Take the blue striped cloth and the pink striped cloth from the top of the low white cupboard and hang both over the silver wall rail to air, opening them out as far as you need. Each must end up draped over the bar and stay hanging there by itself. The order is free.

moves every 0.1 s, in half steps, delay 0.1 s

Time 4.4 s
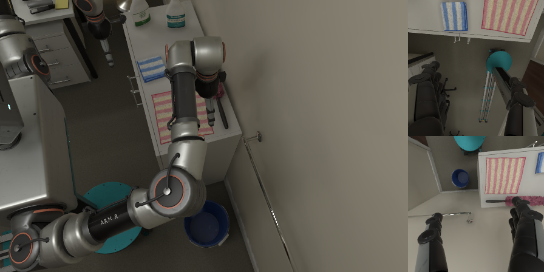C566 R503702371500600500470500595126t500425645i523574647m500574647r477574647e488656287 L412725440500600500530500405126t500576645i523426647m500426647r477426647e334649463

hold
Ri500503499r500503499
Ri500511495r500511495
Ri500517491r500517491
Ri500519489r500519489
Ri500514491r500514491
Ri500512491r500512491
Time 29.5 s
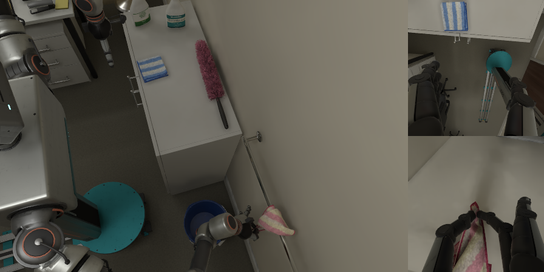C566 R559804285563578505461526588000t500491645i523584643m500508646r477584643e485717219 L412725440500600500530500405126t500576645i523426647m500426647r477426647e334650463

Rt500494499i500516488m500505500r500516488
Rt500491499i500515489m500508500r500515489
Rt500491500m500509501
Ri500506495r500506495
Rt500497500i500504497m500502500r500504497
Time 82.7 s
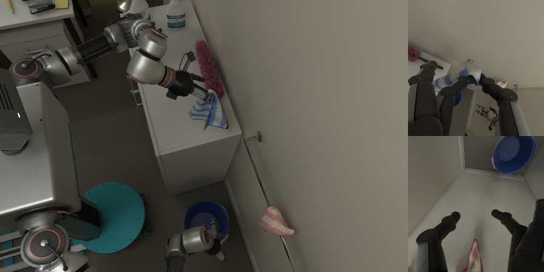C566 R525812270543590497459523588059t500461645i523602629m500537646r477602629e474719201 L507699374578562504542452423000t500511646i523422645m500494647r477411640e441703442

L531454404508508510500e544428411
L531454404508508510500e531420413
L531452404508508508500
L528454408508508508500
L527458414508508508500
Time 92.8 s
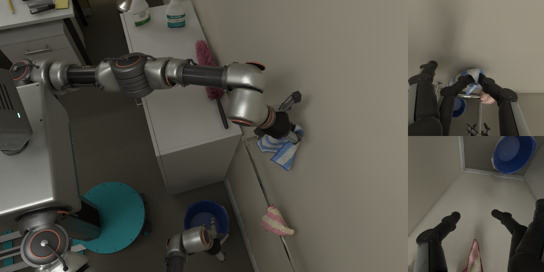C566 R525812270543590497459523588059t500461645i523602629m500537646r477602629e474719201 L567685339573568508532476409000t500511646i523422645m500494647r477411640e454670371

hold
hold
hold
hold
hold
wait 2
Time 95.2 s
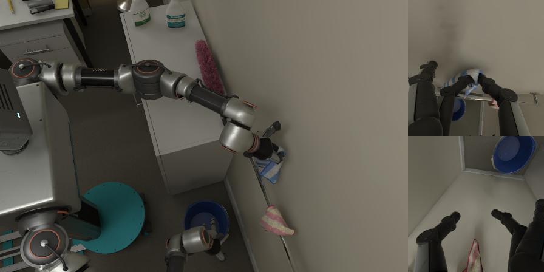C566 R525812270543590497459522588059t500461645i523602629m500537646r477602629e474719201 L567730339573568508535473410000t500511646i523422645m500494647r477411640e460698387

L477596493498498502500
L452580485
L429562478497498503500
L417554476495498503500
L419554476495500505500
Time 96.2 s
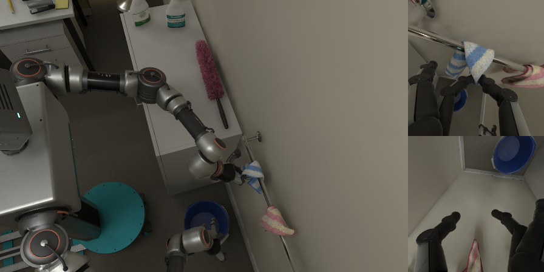C566 R525812270543590497459522588059t500461645i523602629m500537646r477602629e474719201 L543773331570571506538470413000t500511646i523422645m500494647r477411640e456724397

L502584500500502502500e495520485
L502584500e494522482
L504580501500500502500e491530477
L502568500e490530479
L500548502e493522486
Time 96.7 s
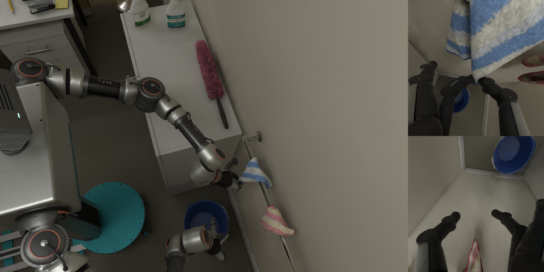C566 R525812270543590497459523588059t500461645i523602629m500537646r477602629e474719201 L544796331569572506538470413000t500511646i523422645m500494647r477411640e454732392

L498526502
hold
hold
hold
hold
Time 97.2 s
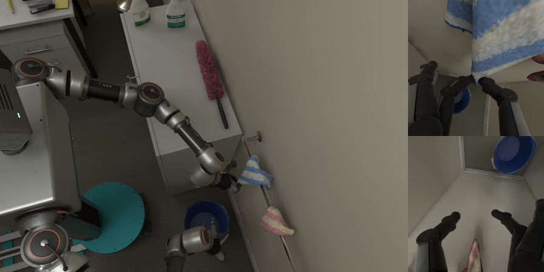C566 R525812270543590497459523588059t500461645i523602629m500537646r477602629e474719201 L544803332569572506538470413000t500511646i523422645m500494647r477411640e453735390

hold
hold
hold
hold
hold
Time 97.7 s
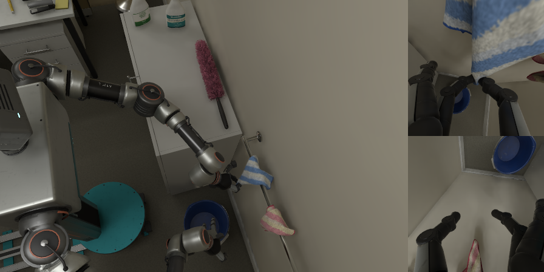C566 R525812270543590497459523588059t500461645i523602629m500537646r477602629e474719201 L544803332569572506538470413000t500511646i523422645m500494647r477411640e453735390

hold
hold
hold
hold
hold
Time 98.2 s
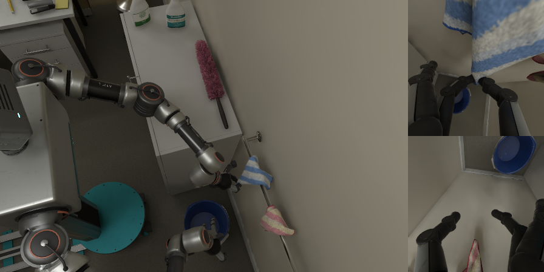C566 R525812270543590497459523588059t500461645i523602629m500537646r477602629e474719201 L544803332569572506538470413000t500511646i523422645m500494647r477411640e453735390

hold
hold
hold
hold
hold
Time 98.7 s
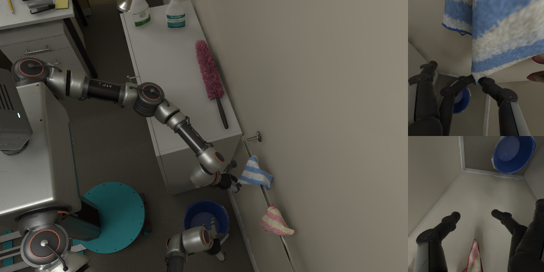C566 R525812270543590497459523588059t500461645i523602629m500537646r477602629e474719201 L544803332569572506538470413000t500511646i523422645m500494647r477411640e453735390

hold
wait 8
Lt500478488i500496498m500531481r500498498
Lt500491494i500487493m500513492r500494496
Lt500503498i500478486m500495498r500491493
Lt500506499i500481487m500491499r500490493
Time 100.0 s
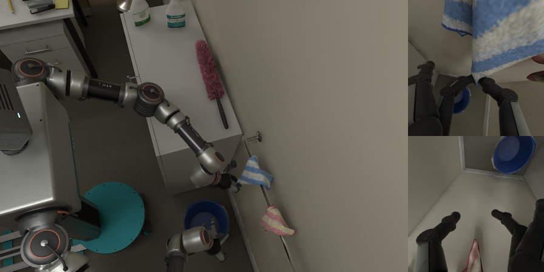C566 R525812270543590497459522588059t500461645i523602629m500537646r477602629e474719201 L544803332569572506538470413001t500512645i523415642m500493647r477408638e453735390

Lt500507500m500490500r500492493
Li500493494m500491501r500493494
Lm500497501
Lt500502500m500499500
L484496497499500504500t500507500m500494500
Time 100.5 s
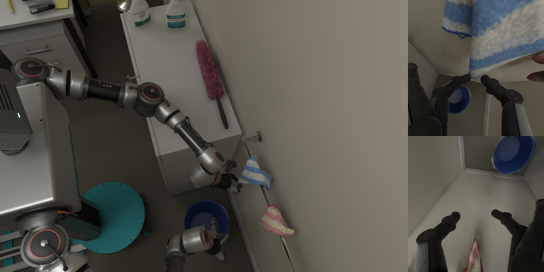C566 R525812270543590497459523588059t500461645i523602629m500537646r477602629e474719201 L544803332569572506538470413018t500518645i523398630m500482647r477398629e453735390

L459490491496502507500t500512500m500489500
L437482488495504511500t500517500m500484500
L423474487497502514500t500517500m500484500
L418464492499502516500m500488500
L416456498498504518500
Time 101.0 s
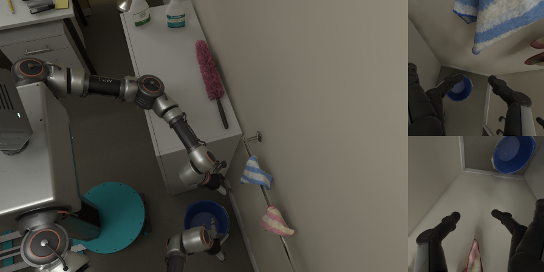C566 R525812270543590497459522588059t500461645i523602629m500537646r477602629e474719201 L528798329562578502539471413050t500534645i523398629m500467647r477397629e453734398

L421450503499504516500
L426448508499502516500
L439456509499502514500
L456466507499502512500
L474480505
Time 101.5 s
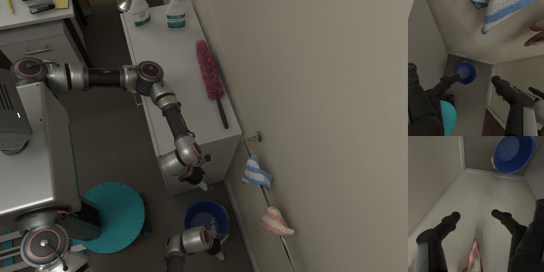C566 R525812270543590497459522588059t500461645i523602629m500537646r477602629e474719201 L509786330552586499540475412060t500539645i523398629m500462647r477397629e453729409

L491492502
hold
hold
hold
hold
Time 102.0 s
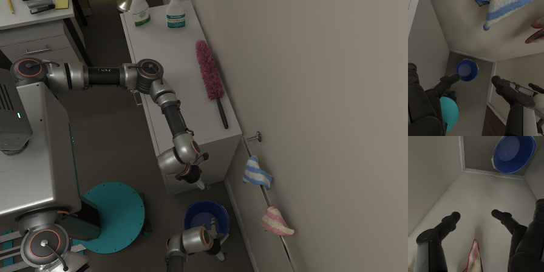C566 R525812270543590497459523588059t500461645i523602629m500537646r477602629e474719201 L506784330550587499540476412060t500539645i523398629m500462647r477397629e453727410

hold
hold
L500500502
hold
hold
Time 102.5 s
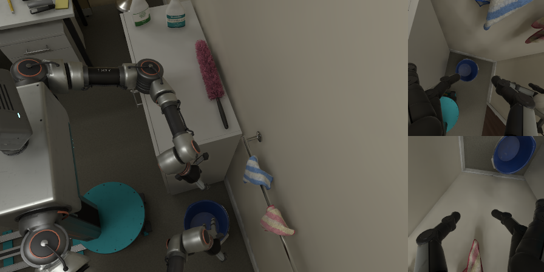C566 R525812270543590497459522588059t500461645i523602629m500537646r477602629e474719201 L506784330550587499540476412060t500539645i523398629m500462647r477397629e453727410

hold
hold
hold
hold
hold
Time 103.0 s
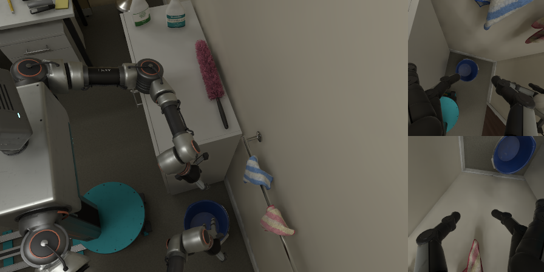C566 R525812270543590497459522588059t500461645i523602629m500537646r477602629e474719201 L506784330550587499540476412060t500539645i523398629m500462647r477397629e453727411

hold
hold
hold
hold
hold
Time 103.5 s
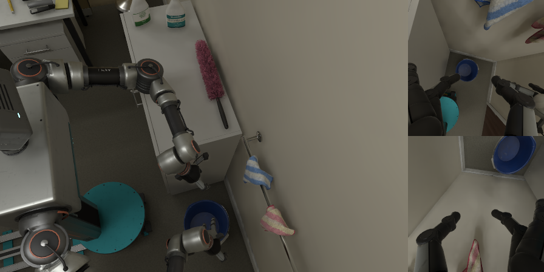C566 R525812270543590497459523588059t500461645i523602629m500537646r477602629e474719201 L506784330550587499540476412060t500539645i523398629m500462647r477397629e453727411

done
